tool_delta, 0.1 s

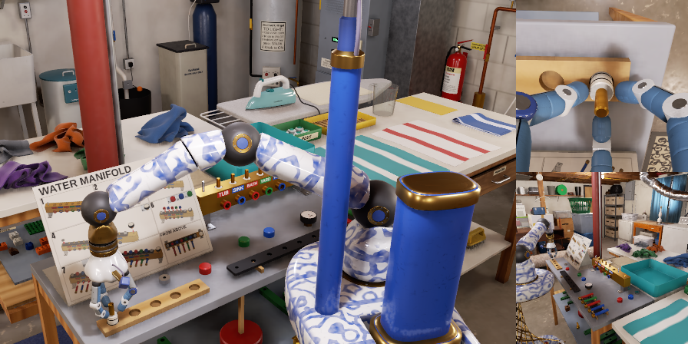R -322 799 1003, 0 100 -1, -99 0 -16, 28, tips 0 -22 146, 19 11 147, -19 11 146. Base. Camera 856, 1 41 91, 100 -2 0

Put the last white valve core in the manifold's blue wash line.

R500500500500500500491t500505500i496497500m503498501 B500500500
